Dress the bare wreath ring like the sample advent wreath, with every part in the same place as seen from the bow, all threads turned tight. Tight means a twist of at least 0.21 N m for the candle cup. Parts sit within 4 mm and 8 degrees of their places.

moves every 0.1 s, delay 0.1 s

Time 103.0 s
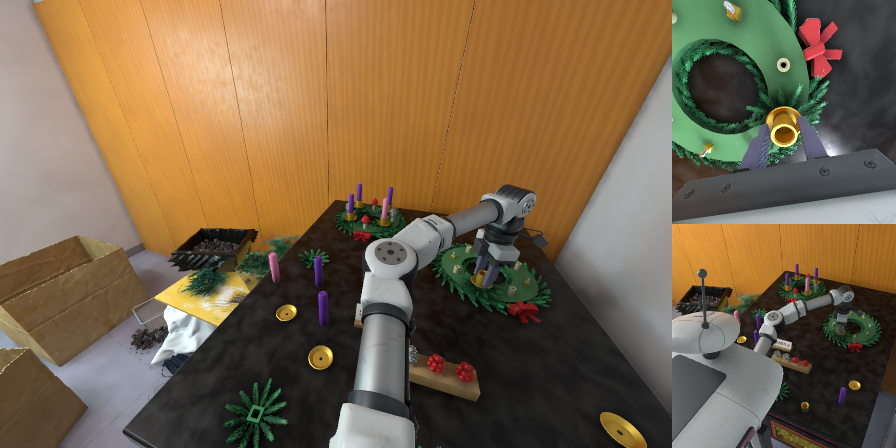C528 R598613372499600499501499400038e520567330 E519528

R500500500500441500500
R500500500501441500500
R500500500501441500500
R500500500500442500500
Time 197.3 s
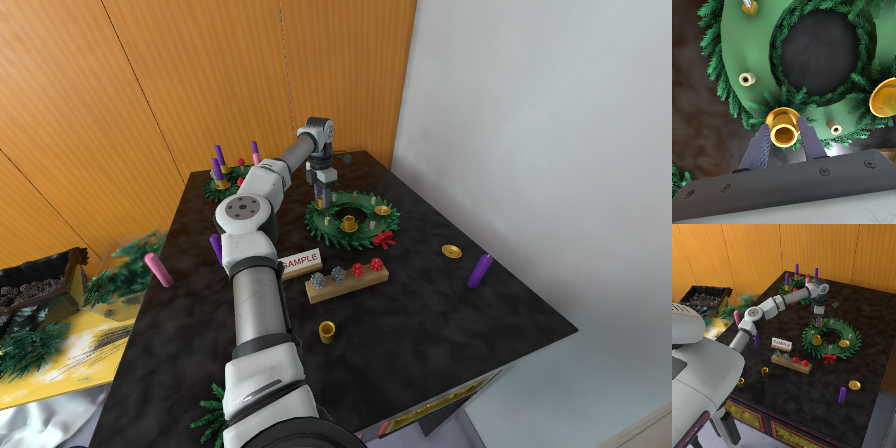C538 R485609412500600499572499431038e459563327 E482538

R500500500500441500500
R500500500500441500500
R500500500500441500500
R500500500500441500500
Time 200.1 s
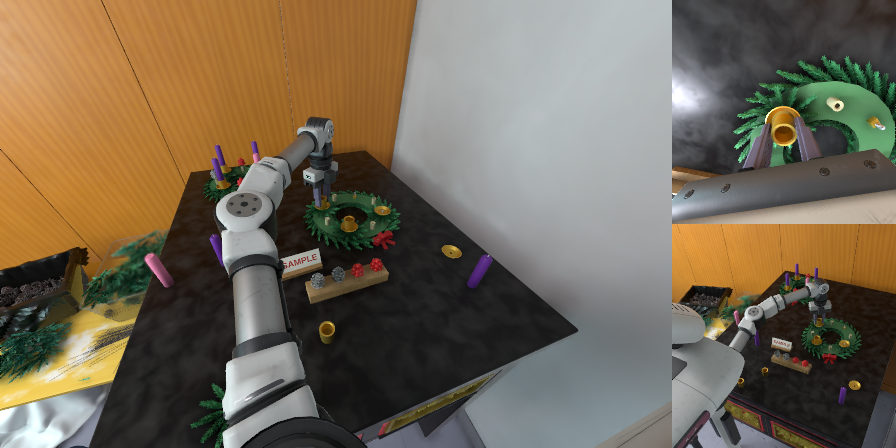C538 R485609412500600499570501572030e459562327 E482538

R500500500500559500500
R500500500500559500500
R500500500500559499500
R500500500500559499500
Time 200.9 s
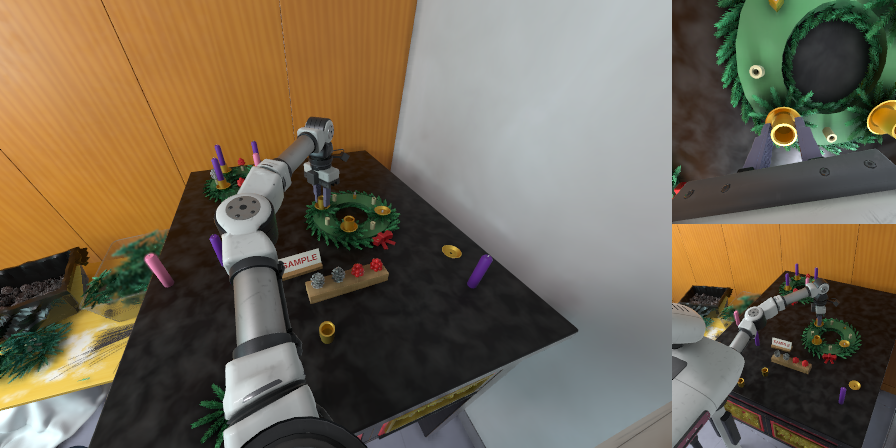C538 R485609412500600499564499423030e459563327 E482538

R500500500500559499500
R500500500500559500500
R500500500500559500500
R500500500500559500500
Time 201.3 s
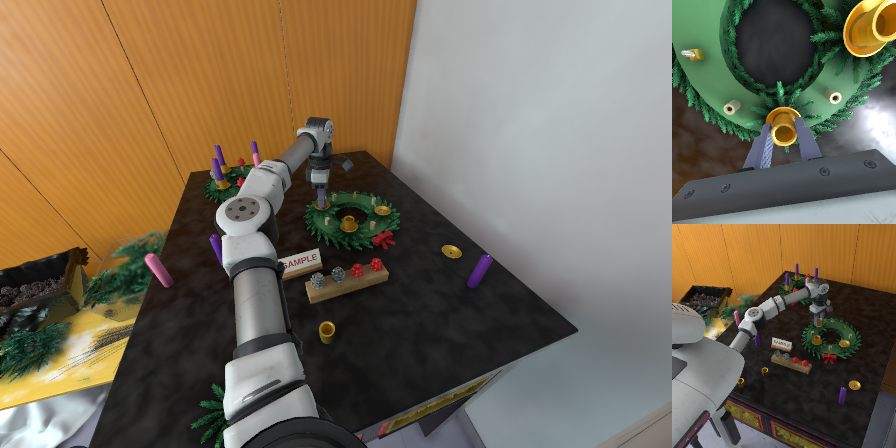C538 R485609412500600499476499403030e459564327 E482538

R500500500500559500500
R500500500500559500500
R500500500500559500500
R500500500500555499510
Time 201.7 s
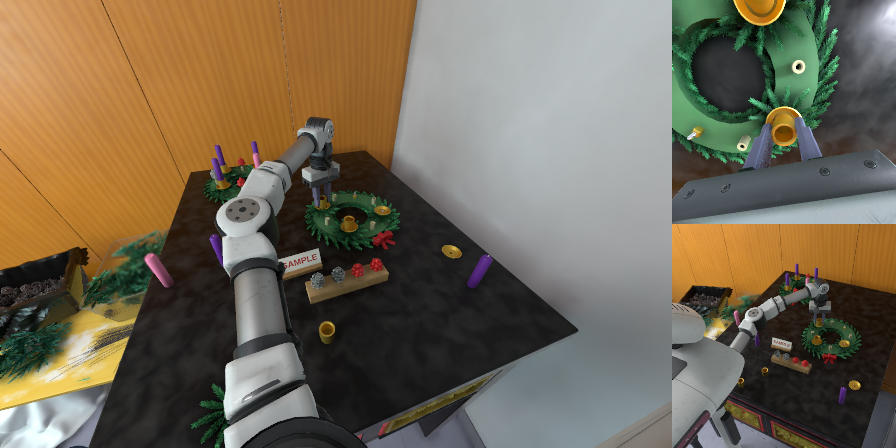C538 R485609412500600499412499453030e459565328 E482538

R500500500500536499508
hold
hold
R500500500500500500500
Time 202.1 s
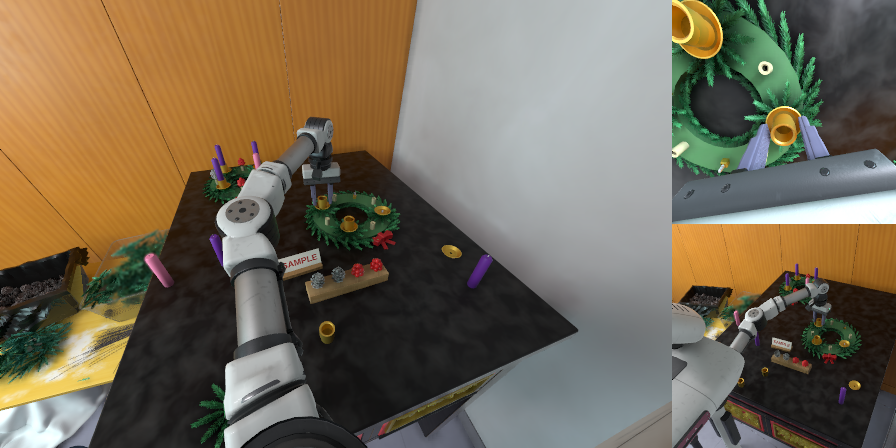C538 R485609412500600499401500483038e459565328 E482538

hold
hold
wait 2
R500500500500478500500
R500500500500457500500
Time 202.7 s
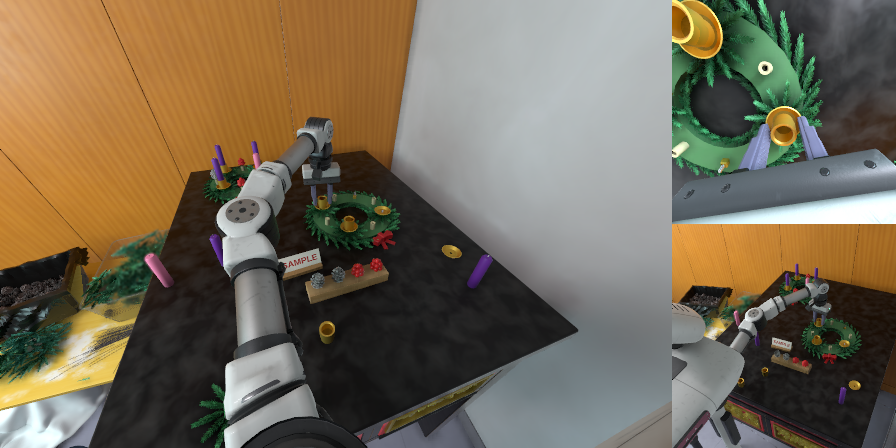C538 R485609412500600499402500481038e459565328 E482538

R500500500500446500500
R500500500500445500500
R500500500500445500500
R500500500500445500500
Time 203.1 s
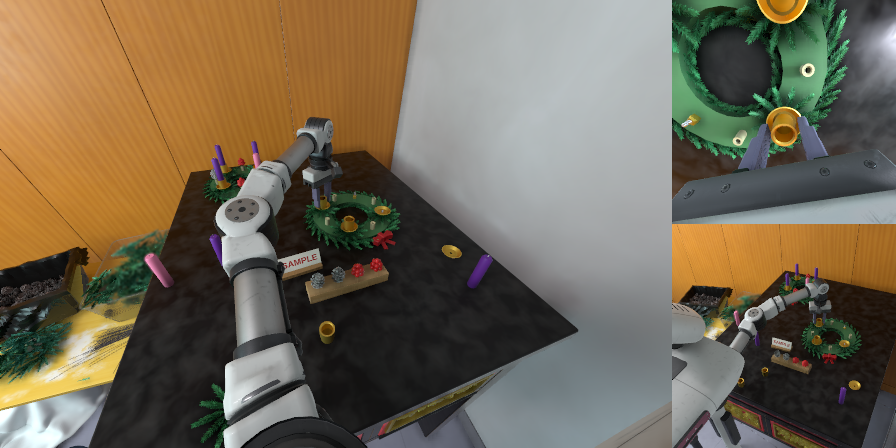C538 R485609412500600499441499419038e458565327 E482538

R500500500500445500500
R500500500500445500500
R500500500499445500500
R500500500499445500500
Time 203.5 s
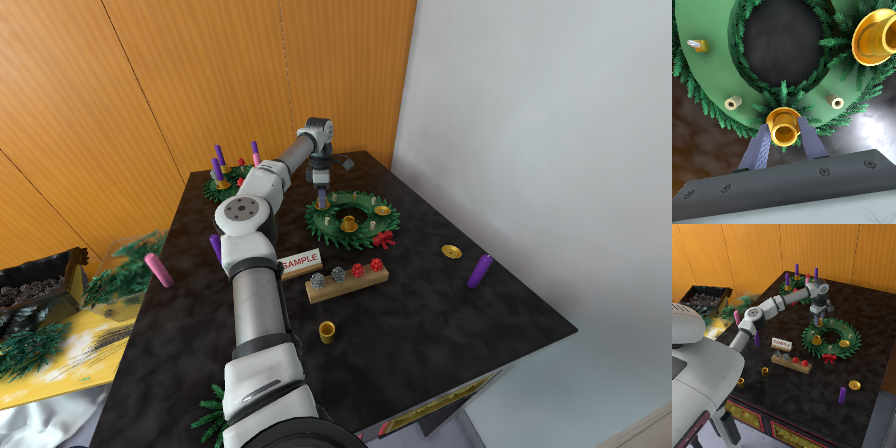C538 R485609412500600499516499401038e458564327 E482538

R500500500500445500500
R500500500500445500500
R500500499500445500500
R500500500500445500500
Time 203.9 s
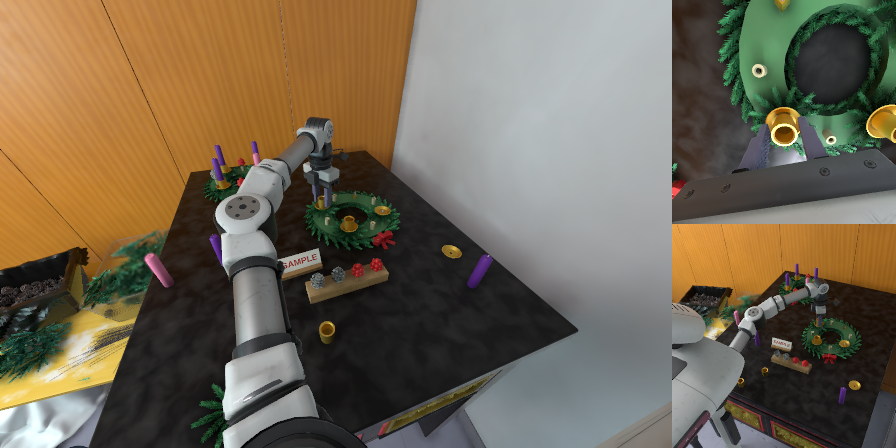C538 R485609412500600499581499441038e459563327 E482538

R500500500500445500500
R500500500500445500500
R500500500500446500500
R500499500500445500500
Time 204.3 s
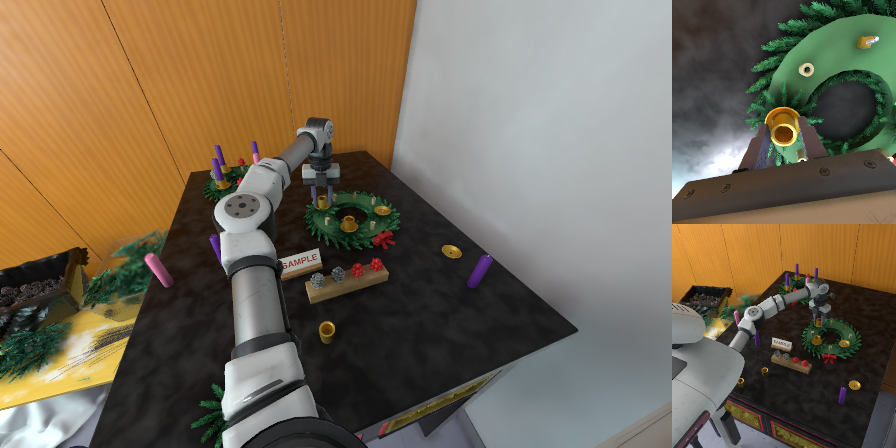C538 R485609412500600499597500524038e458562327 E482538

R500499500499445500500
R500500500499445500500
R500501500500445500500
R500500500500445501500e500501500
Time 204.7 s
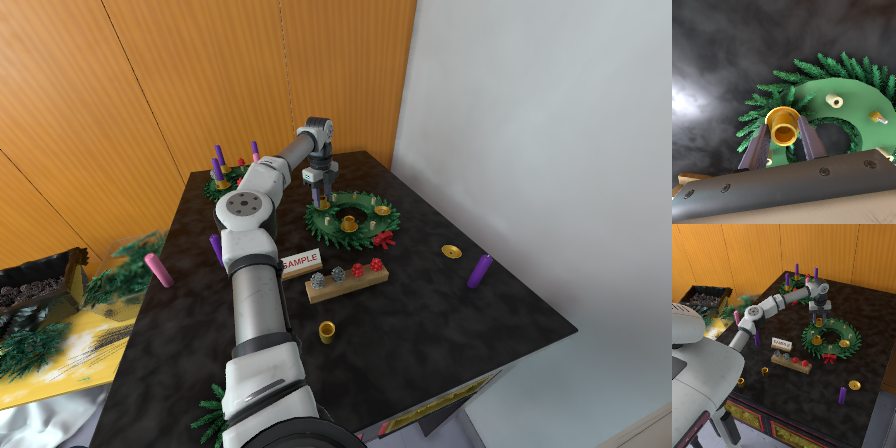C538 R485609412500600499560501580038e459561327 E482538

R500500500500445500500
R501500500500445500500
R500500500500445500500
R500500500500446500500
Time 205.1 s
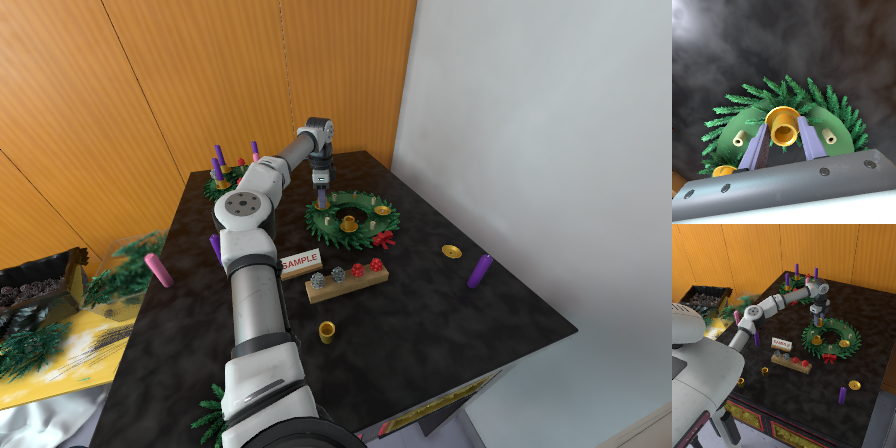C538 R485609412500600499486501599038e459561327 E482538

R500500500499446500500
R500500500499449500462
R500500500500467500500
R500500500500487500500
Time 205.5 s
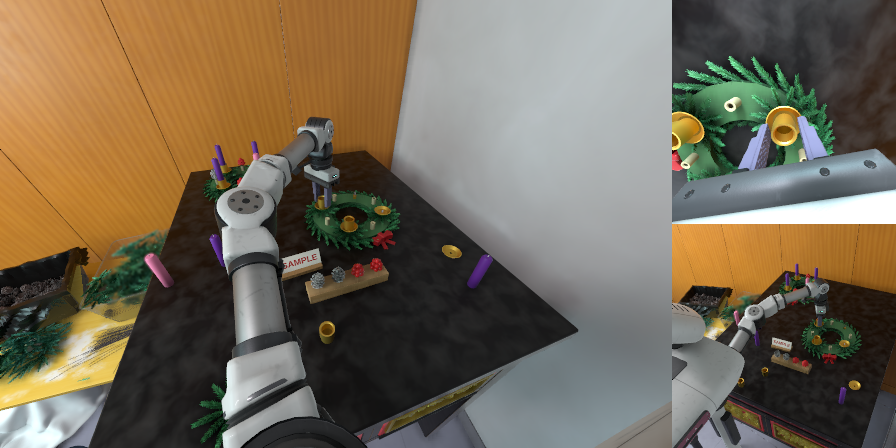C538 R485609412500600499423501564038e459560327 E482538

hold
R500500500500504500500
R500500500500524500500
R500500500500545500500
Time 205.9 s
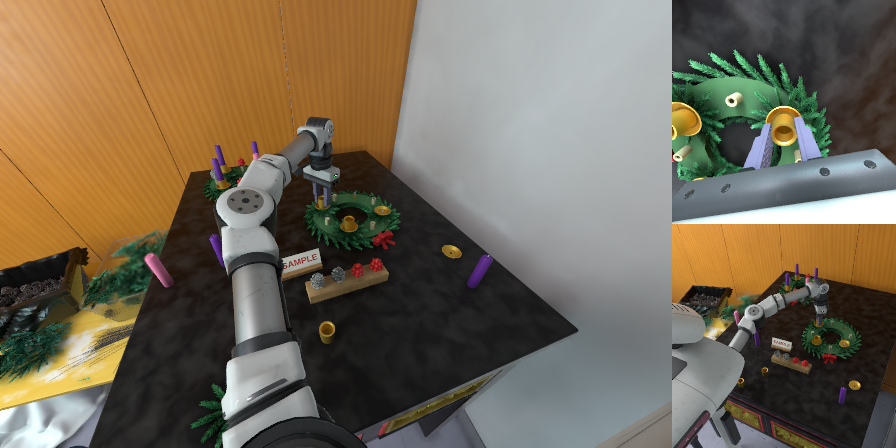C538 R485609412500600499424501564030e459560327 E482538

R500500500500557500500
R500500500500559500500
R500500500500559500500
R500500500500559499500
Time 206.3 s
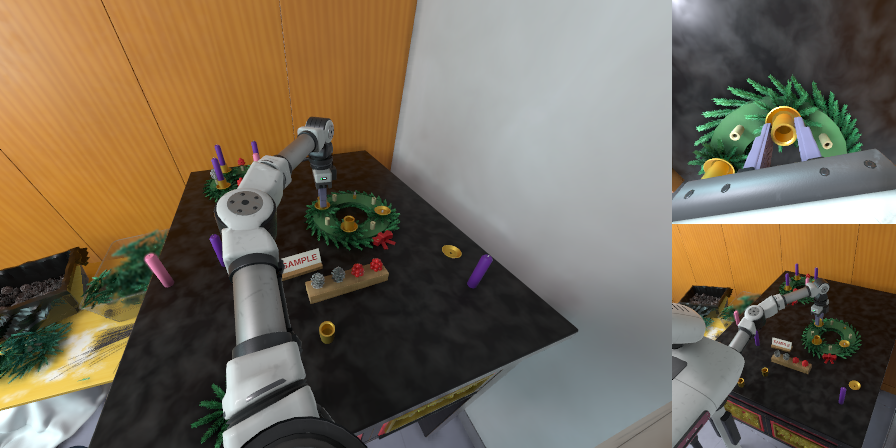C538 R485609412500600499492501600030e459561327 E482538

R500500500500559499500
R500500500500559500500
R500500500501559500500
R500500500501559500500
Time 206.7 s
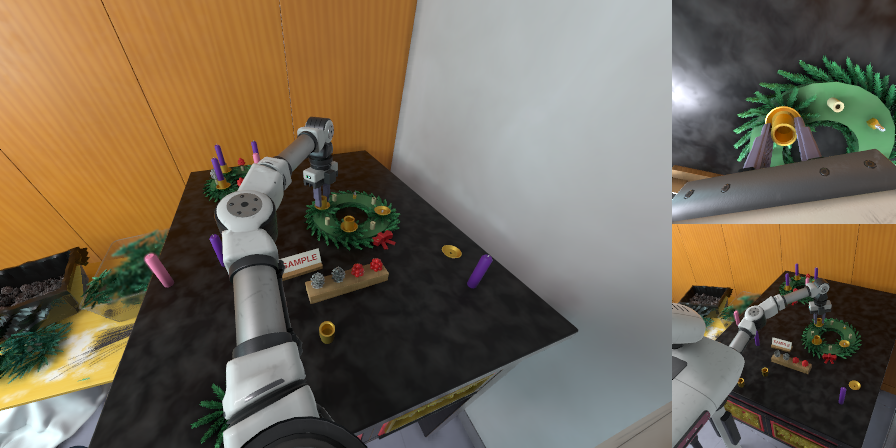C538 R485609412500600499569501573030e459562327 E482538

R500500500500559500500
R500500500500559500500
R500500500500559499500
R500500500500559499500
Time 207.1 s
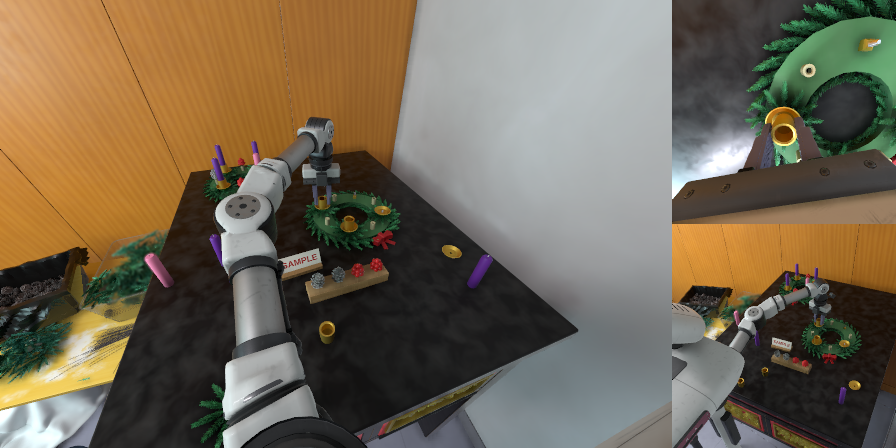C538 R485609412500600499599500487030e459563327 E482538

R500500500500559500500
R500500500500559500500
R500500500500559500500
R500500500500559500500
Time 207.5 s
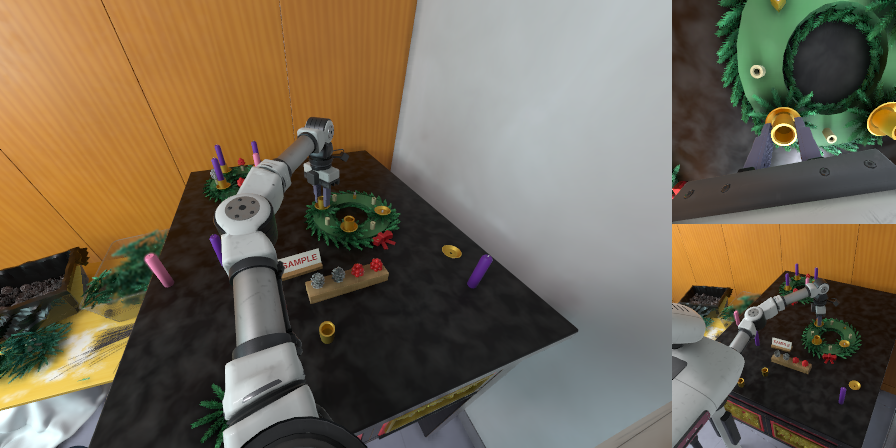C538 R485609412500600499557499418030e458564327 E482538

R500500500500559500500
R500500500500560500500
R500500500500560500500
R501500500500557500500
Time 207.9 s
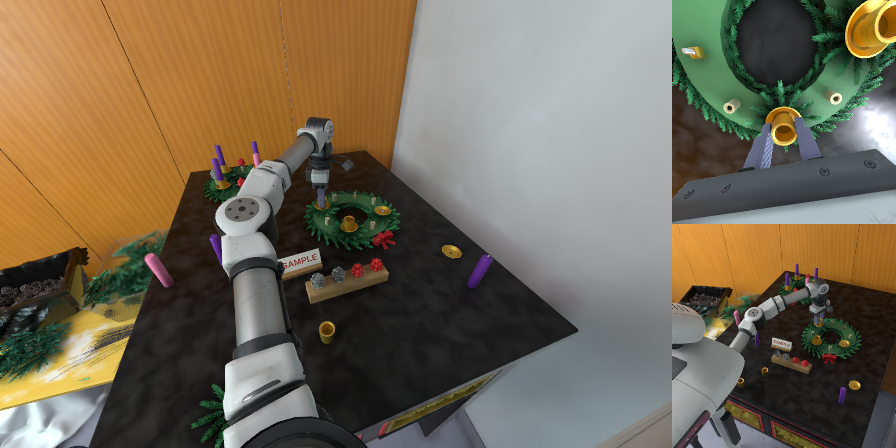C538 R485609412500600499488499401030e458564327 E482538

R500500500500548500500
R500500500500537500500
R500500500500531500500
R500500500500531500500
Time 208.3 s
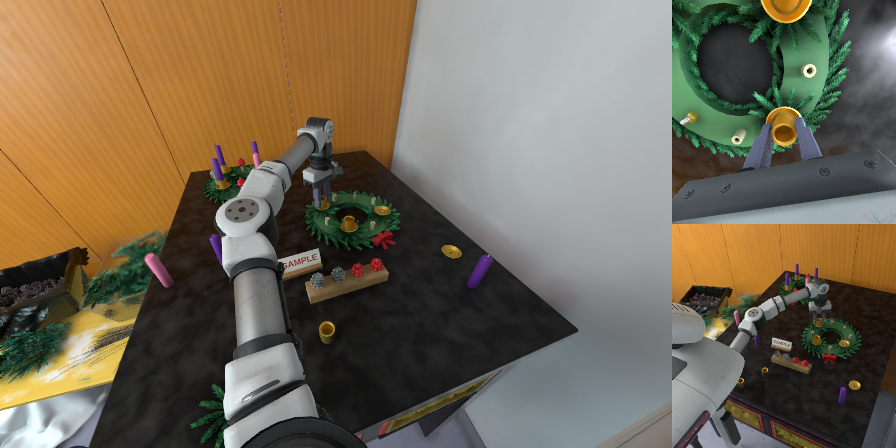C538 R485609412500600499432499427031e458565327 E482538

R500500500500530500500
R500500500500530500500
R500500500500530500500
R500500500500528500500
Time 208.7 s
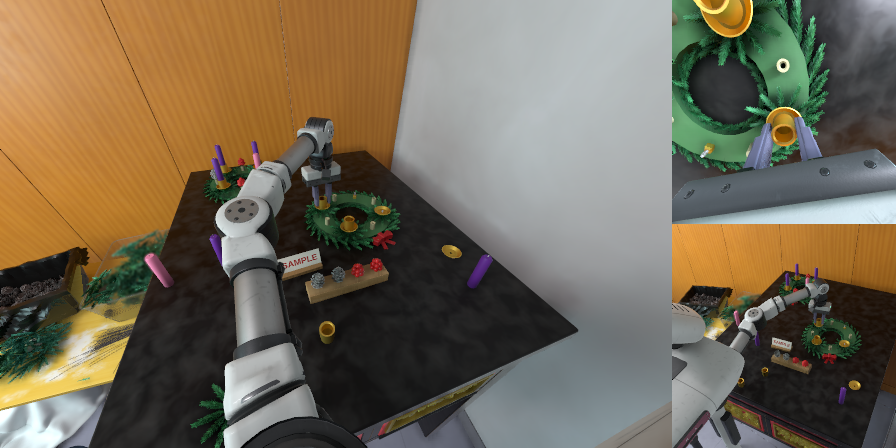C538 R485609412500600499406500466031e458565328 E482538

R500500500500519500500
hold
hold
hold
